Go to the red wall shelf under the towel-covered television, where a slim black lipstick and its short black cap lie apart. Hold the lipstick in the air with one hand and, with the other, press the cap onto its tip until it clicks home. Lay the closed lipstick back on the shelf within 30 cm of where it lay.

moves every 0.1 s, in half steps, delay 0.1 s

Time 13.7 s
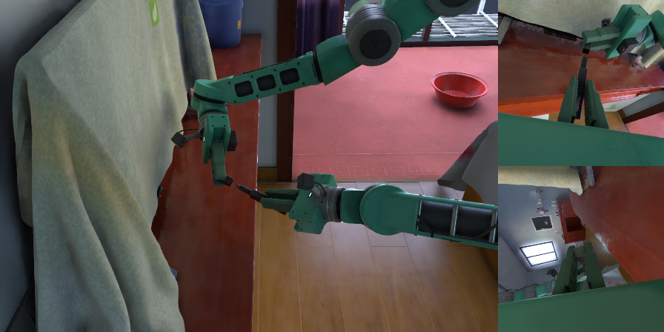C538 R480642414512530405479594527014e559586468 L498647413416529546543485589013e628597338

R518508492
R525508490
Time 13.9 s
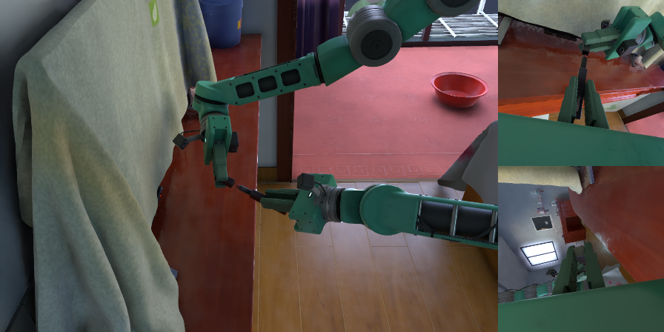C538 R481642413512529405480594526014e560587467 L498647413416529546543485589013e628597338

R528508488
R530510487
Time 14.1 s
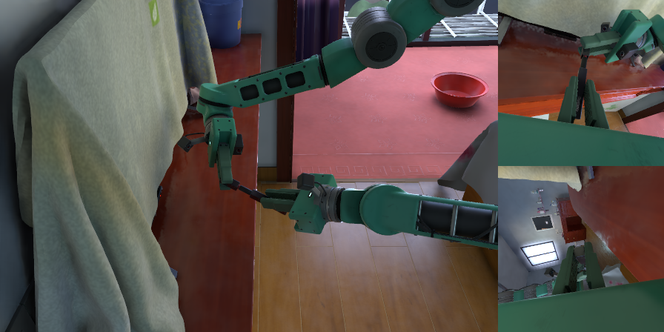C538 R484643412512529405480594526014e563588467 L498647413416529546543485589013e628597338

R530510487
R530510487
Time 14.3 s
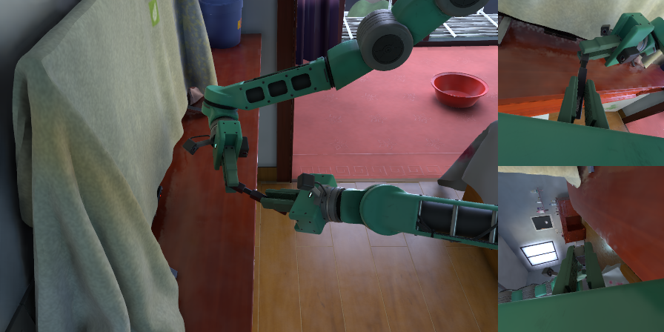C538 R487644410512529405480594526014e566589466 L498647413416529546543485589013e628598338

R530510489
R523508491
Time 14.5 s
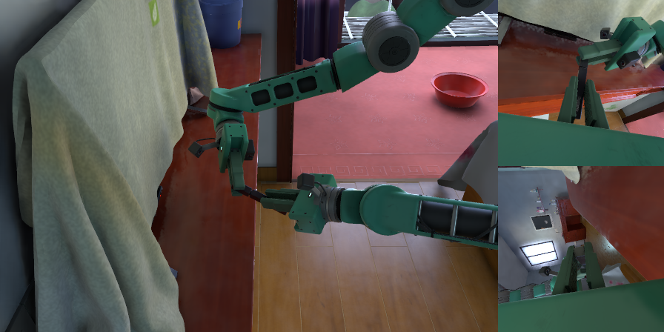C538 R489645410512529405479594526014e569590466 L499647412416529546543485589013e629597337

R523510491
R518508492
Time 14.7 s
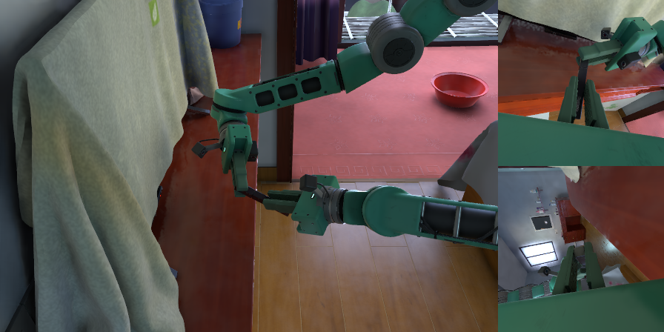C538 R491645409511529405479594526014e571590466 L500648412416529546543485589013e629597337

R514506493
R507504498
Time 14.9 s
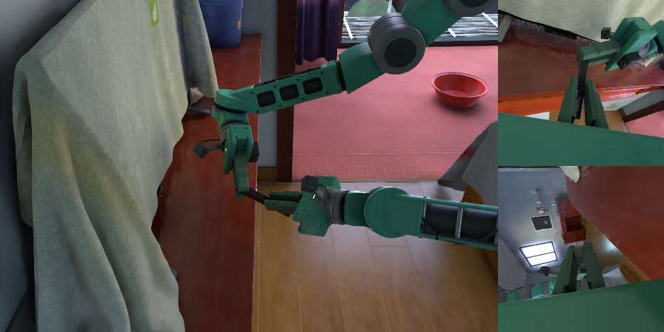C538 R491645409511529405479594526014e571590466 L500648412416529546543485589013e630597337

R498500501
R493500504
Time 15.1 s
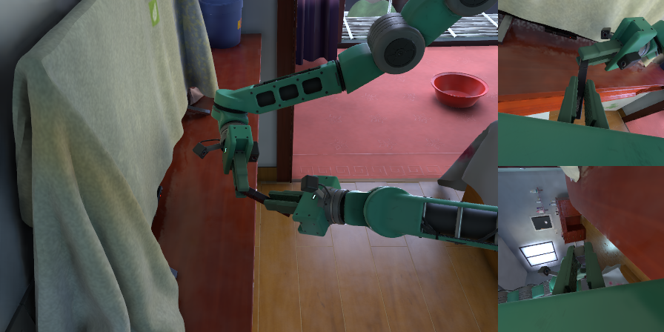C538 R490645409512529405479594526014e570590466 L499647412416529546543485589013e629597337

R491498504 L491496504
L496498501502500500500
